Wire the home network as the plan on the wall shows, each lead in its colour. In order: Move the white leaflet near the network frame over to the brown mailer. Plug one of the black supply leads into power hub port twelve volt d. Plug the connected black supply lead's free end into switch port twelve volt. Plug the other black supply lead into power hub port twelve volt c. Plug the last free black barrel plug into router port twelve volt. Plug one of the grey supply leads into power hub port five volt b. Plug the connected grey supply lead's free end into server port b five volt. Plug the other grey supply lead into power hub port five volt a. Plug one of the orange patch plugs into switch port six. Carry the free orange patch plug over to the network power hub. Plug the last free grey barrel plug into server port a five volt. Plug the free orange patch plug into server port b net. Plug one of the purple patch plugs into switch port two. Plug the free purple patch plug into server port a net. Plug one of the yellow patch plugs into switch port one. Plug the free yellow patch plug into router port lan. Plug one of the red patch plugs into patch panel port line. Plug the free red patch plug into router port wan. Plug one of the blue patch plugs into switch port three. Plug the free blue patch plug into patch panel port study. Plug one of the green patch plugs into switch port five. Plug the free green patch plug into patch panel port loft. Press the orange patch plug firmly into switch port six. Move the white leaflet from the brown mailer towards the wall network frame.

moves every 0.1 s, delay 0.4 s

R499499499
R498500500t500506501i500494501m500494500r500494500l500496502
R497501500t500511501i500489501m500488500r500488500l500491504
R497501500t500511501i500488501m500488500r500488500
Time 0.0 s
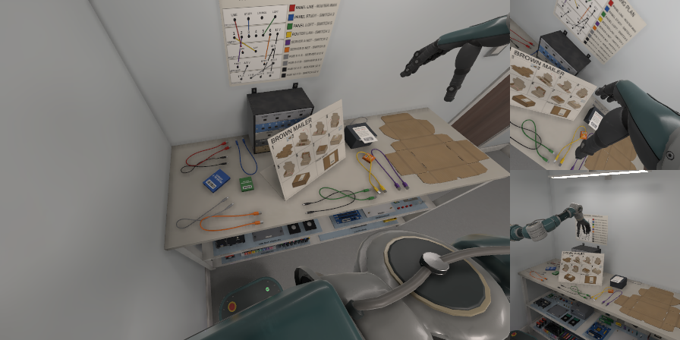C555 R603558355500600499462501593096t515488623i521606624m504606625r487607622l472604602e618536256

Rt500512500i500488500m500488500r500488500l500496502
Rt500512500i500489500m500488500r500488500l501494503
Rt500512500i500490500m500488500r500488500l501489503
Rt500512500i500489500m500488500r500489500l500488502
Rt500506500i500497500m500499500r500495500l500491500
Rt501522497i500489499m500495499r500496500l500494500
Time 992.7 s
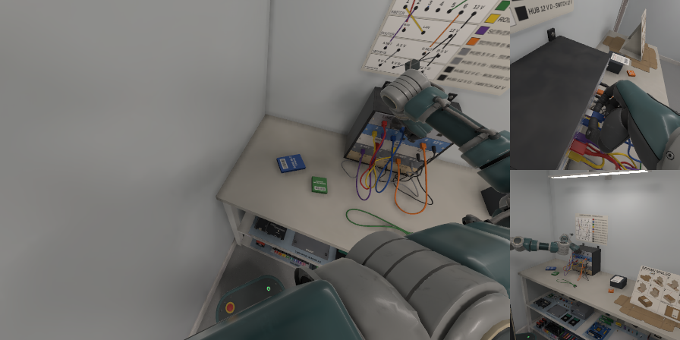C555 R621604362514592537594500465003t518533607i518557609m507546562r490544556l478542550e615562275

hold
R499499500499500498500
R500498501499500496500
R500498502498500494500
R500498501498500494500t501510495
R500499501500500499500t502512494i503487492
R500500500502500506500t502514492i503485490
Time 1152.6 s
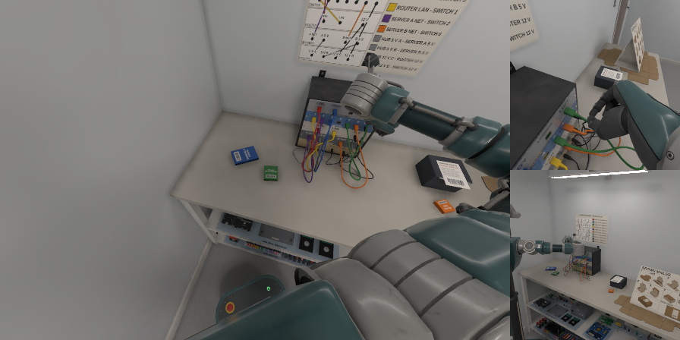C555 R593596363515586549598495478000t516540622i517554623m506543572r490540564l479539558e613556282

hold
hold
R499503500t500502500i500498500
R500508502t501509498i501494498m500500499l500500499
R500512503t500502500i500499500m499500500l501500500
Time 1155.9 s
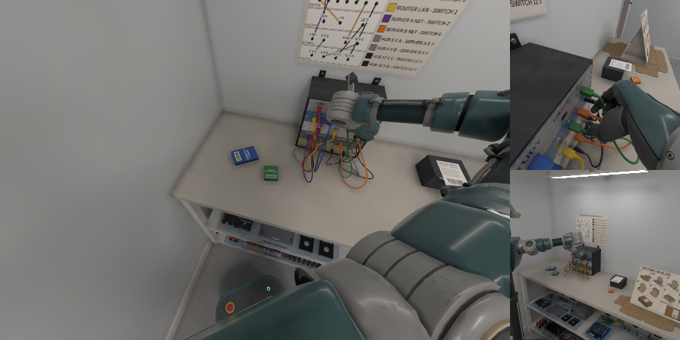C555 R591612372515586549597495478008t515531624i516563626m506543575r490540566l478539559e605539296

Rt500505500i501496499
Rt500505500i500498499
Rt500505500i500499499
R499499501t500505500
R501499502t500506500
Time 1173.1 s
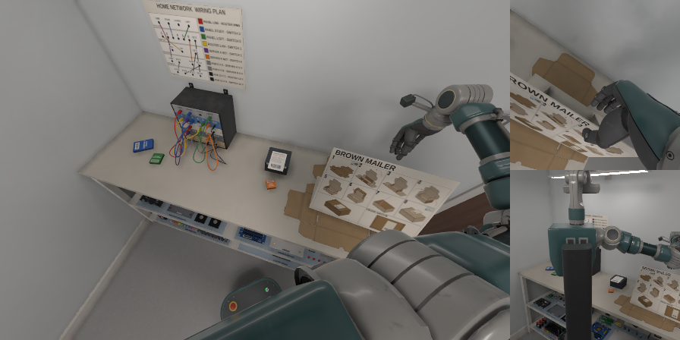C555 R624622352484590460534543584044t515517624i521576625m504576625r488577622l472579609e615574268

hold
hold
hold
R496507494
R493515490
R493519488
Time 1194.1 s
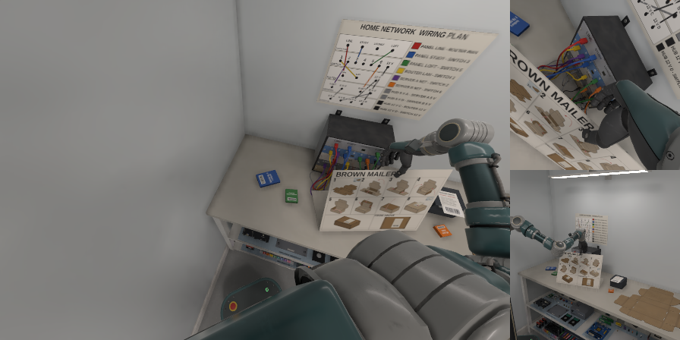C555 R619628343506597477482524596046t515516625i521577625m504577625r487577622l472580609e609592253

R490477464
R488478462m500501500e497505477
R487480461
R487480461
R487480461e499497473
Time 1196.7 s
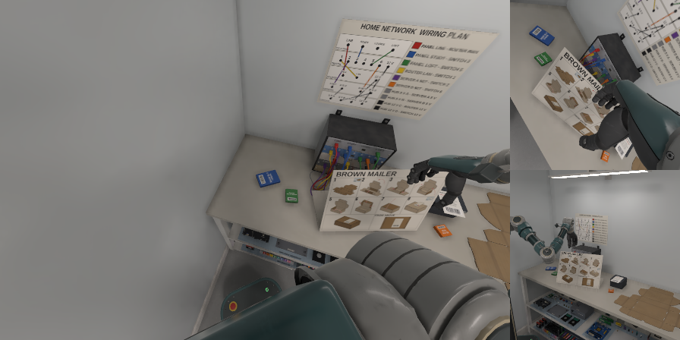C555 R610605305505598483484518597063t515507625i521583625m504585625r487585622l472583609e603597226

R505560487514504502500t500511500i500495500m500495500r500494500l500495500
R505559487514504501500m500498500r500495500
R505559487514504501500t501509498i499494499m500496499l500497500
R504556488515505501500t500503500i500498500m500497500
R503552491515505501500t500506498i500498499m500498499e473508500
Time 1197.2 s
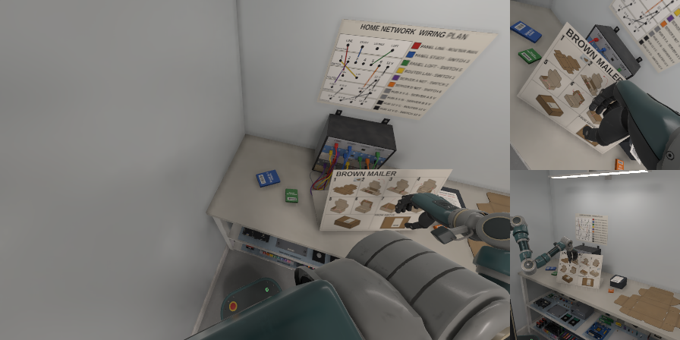C555 R613635300501600507491493599028t515522625i521564625m504565626r487566622l472568609e576615211

R503546496510503501500t501518494i500493497m500496498e493499496
R502540502504501500500t499500500i500501500m499500500e505498500
R501533508t499494502i500504502m500501501
R499529513t499491503i500505502
R498526515
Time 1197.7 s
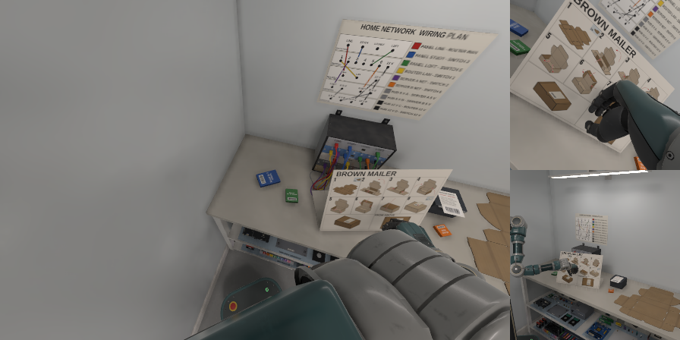C555 R616663295500595533500467595013t516533623i521560624m504562625r487563622l473565609e554623208

R498525515
R499521512
R499515510
R499508511
R499502513
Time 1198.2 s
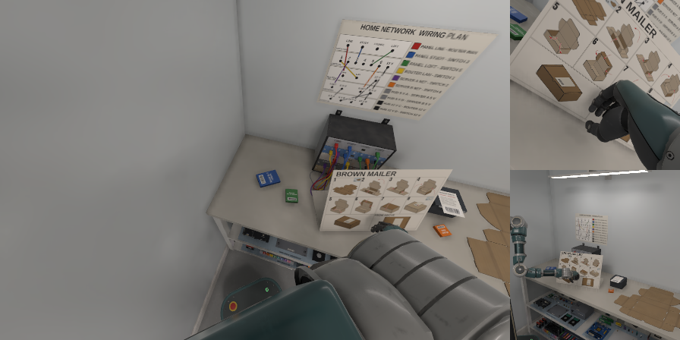C555 R616680300500594534500466594015t515532624i521562625m504562625r487563622l473565609e555625212

R499499514
R499499512
R499500512
R499500512m500503501
R499500512
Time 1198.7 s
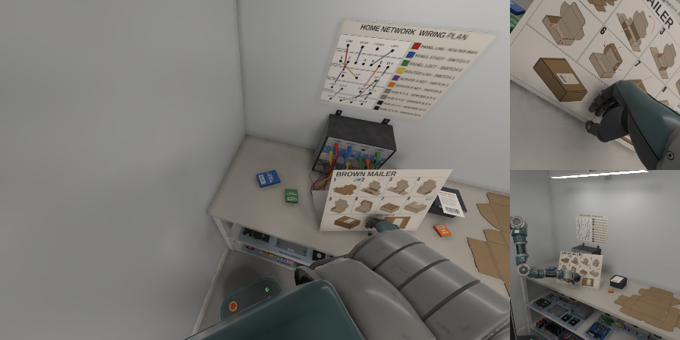C555 R616685306500594534500466594015t515532624i521562625m504562625r487563622l473565609e557628218

R498500512m499505502
Rm499506502
R499500504m499507502
R499500495m500508503
R499500488
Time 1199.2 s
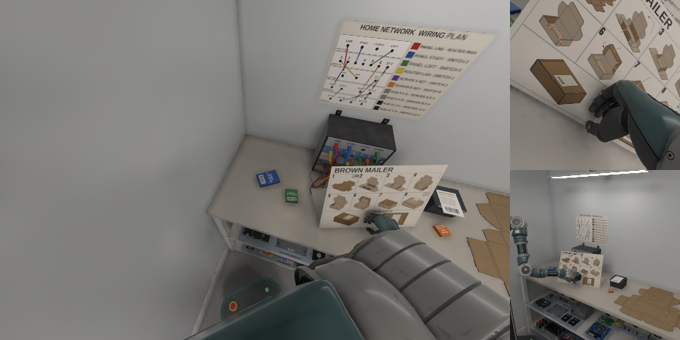C555 R617685311500594534500466594014t515532624i521562625m504558624r487563622l473565609e558628222

R499500482m500506502
R499499482m500500499
R498499488m500497499
Rm500496499
R499500500
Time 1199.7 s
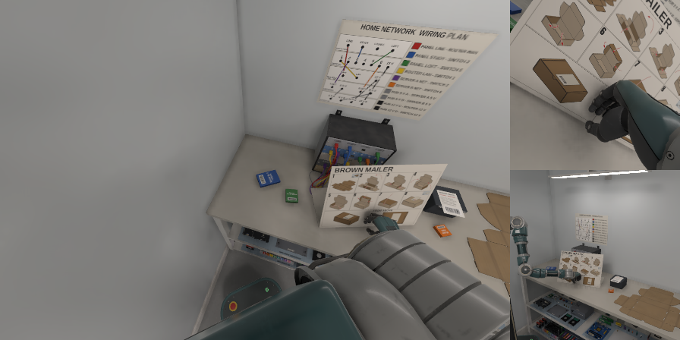C555 R616685309500594534500466594017t515532624i521562625m504566627r487563622l473565609e558628221

hold
hold
hold
R499492496
R499483491
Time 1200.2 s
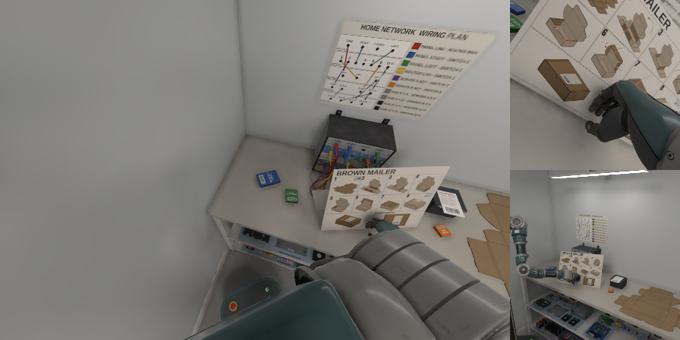C555 R616685305500594534500466594016t515532624i521562625m504562626r487563622l473565609e557627218

R499474487
R499469487t500497500i500503500m500503500r500503500l500503500
R497463492497502500500t500491500i500509500m500509500r500509500l500509500
R495458500494505501500t500486500i500514500m500513500r501511500l500512500e504491485
R493451508491508501500t500484500i500516500m500516500r501512500l501513500e509492490
R492446512489509501500t500483500i500517500m500517500r500514500l500517499e515493497
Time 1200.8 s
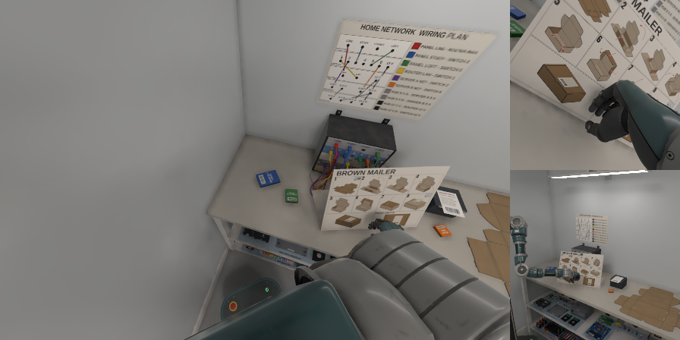C555 R616680302500594534500466594016t515532624i521562625m504562625r487563622l473565609e556626214

R492443515488509500500t500485500i500514500m500515500r500515500e522494504
R492443515488510501500i500509500r500512499e529495511
R492443515488510501500e537494518
R491443515488510501500l500501500e544492525
R492445515487511501500l500501500e549488532
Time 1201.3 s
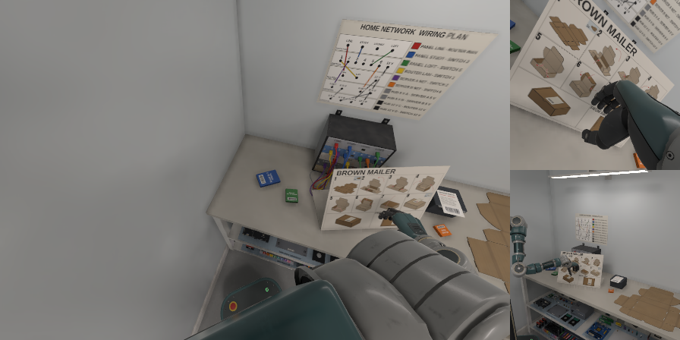C555 R614657302502597523509477597054t515513624i521582625m504582626r488579622l473583610e559621207

R493449517487511501500l500502499
R497456525488509501500
R501466533490507501500
R506478540492506501500
R510488543493506501500
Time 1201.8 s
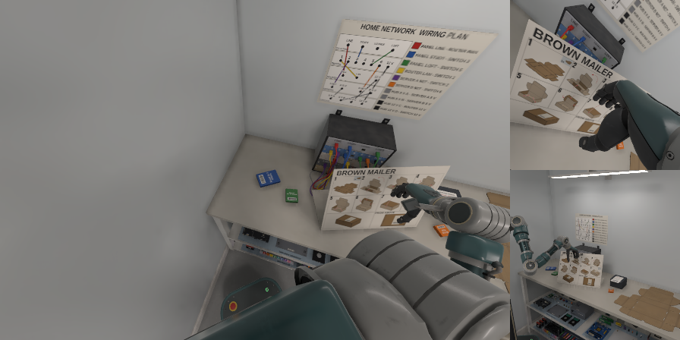C555 R611628308503600500526499596073t515503624i521591626m504591626r488591621l473591609e578617217

R512494545494505500500
R512496543495504500500
R510496536495504500500
R508497527497503500500
R504498514499502500500
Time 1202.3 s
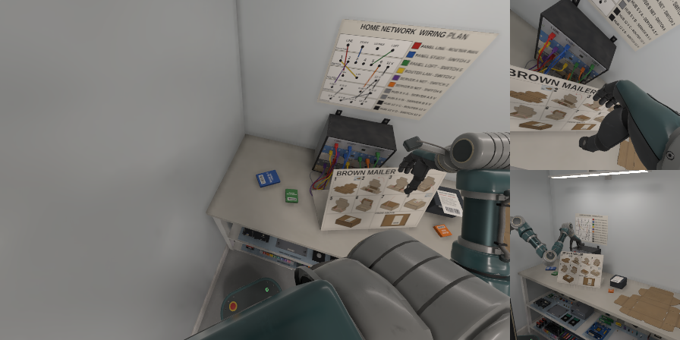C555 R613613324500598483539516591073t515503624i521591626m504591626r488591621l473589609e599606241

hold
hold
hold
hold
hold
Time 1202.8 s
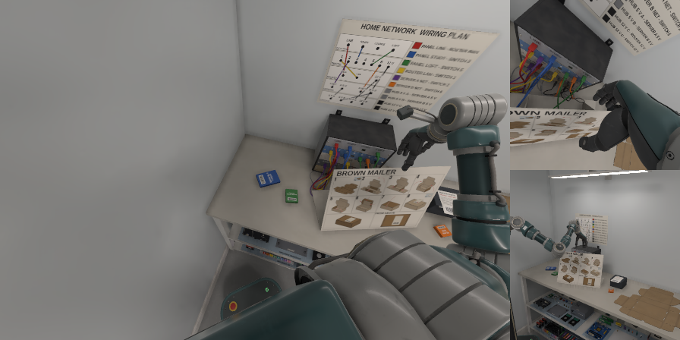C555 R618612340499597475544523587073t515503624i521591626m504591626r488591621l473589609e606597257

hold
R499500499
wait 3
R501490485
R503480471e501500485
R504475462e506493476
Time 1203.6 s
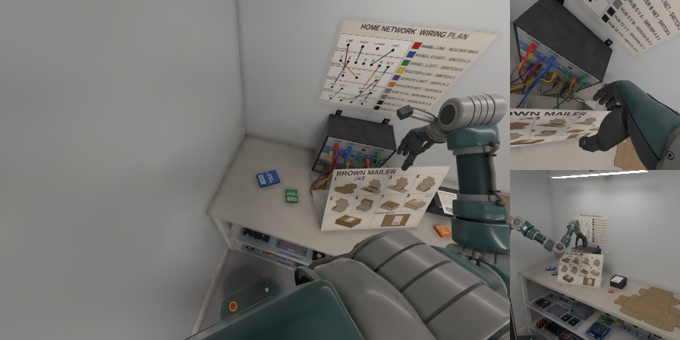C555 R618612340499597476545522587073t515503624i521591626m504591626r488591621l473589609e606597257

R504475461e509487473
R504475462e510483471
R504477466e509482473
R502485479e506487483
R500494492499500500500
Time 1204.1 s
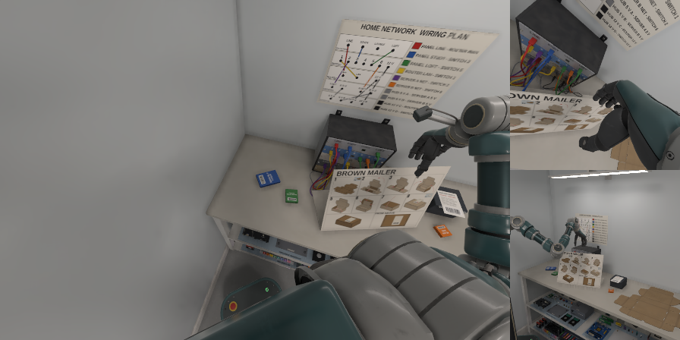C555 R619605329499597476545522587073t515503624i521591625m504591626r488591621l473589609e607597252

hold
hold
hold
hold
hold
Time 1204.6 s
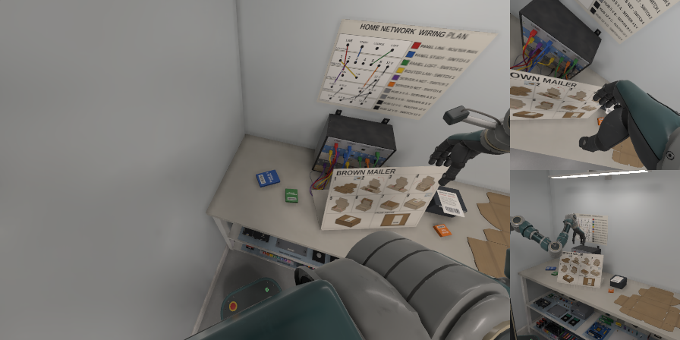C555 R621597318499597476544522587073t515503624i521591625m504591626r488591621l473589609e610591241

hold
hold
hold
hold
hold
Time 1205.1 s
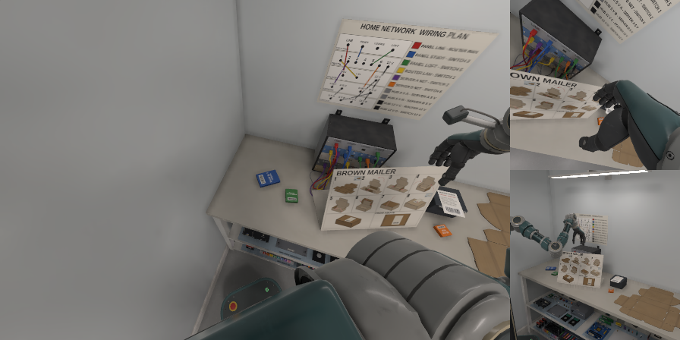C555 R621597318499597475545523587073t515503624i521591625m504591626r488591621l473589609e610590241

hold
hold
hold
hold
hold
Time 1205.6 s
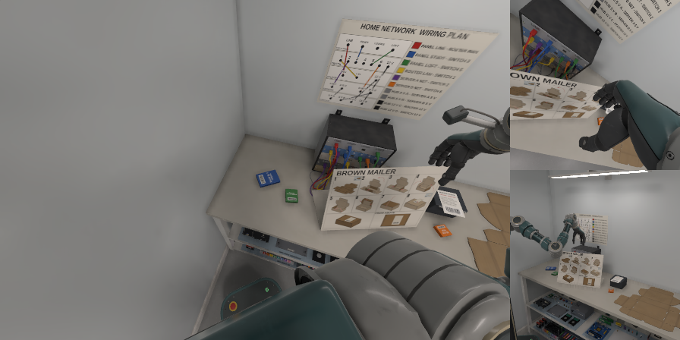C555 R621597318499597475545523587073t515503624i521591625m504591626r488591621l473589609e610590241

done
